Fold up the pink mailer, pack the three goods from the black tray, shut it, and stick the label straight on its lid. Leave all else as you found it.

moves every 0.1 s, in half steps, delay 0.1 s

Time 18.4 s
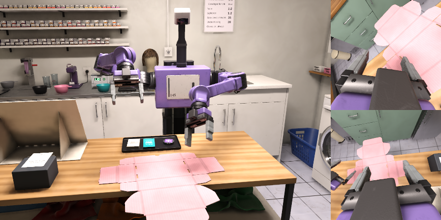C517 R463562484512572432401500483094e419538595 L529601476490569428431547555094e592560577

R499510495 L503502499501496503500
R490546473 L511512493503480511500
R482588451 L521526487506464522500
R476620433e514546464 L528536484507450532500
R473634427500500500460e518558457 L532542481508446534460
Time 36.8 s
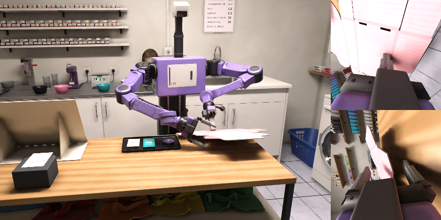C517 R554617529591536479460591486093e443580597 L567633591507574433493567574000e639562646

R540498502498498499500 L502460492497500501500
R512500507497494501500 L503456458480500498500
R500500507497494501500 L505466422463500497500e496512495
R499500506497494501500 L507492407455500495500
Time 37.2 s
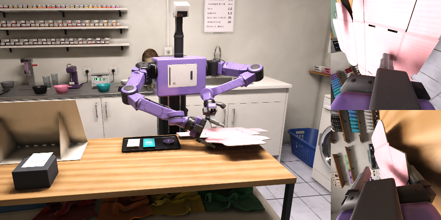C517 R562617529591536480461591485093e450580596 L567627588507571430493571570000e640560647

R500500504496496500463 L509514413458500497500
R494486515482488495500 L505528443471500497500
R489470528468478491500 L502530469
R484466532464470486500 L501524489
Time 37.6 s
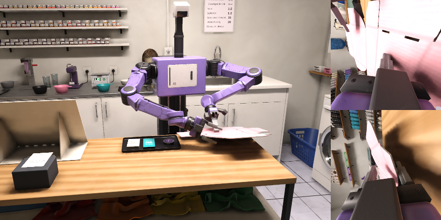C517 R561616531592534482462590478056e450581596 L568628575508554416495584554000e637565644

R483470525469464487500
R487480515476462486500
R488482514477462487481
R489482515478464490500
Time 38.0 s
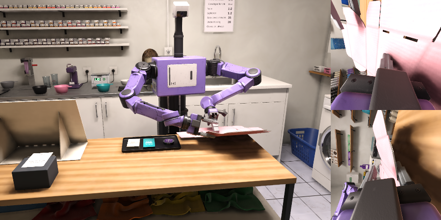C517 R559611536597525496476586456051e448586598 L568629575509551415495586551000e636566644

R490480517476462493500
R491484516476462498500
R493484517475462499500
R495484518473462498500
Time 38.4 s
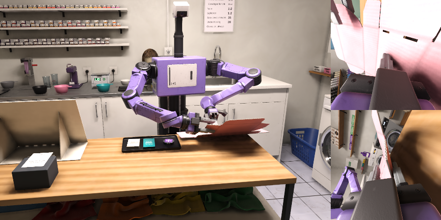C517 R557608539597522513490580440038e452587598 L568629575509551415495586551000e636566644

R494484522470464497490
R494478535456472496500e489500503
R493476553442480492500
R492474569428490489500
